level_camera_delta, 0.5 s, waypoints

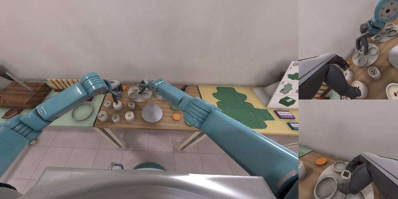R -69 552 506, -56 83 3, 4 0 100, 49, tips 15 15 124, 21 78 126, 4 79 125. L -181 458 370, 0 100 0, -9 0 -100, 70, tips 15 -4 125, 21 -89 125, 4 -89 125. Base. Head 2 53. Camera 1371, 0 80 60, 100 0 0

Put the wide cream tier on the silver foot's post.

R500500500499499499472t500515500i500484500m500485500 L500500500500500500492t499499500i500503500m500502500 B500501500
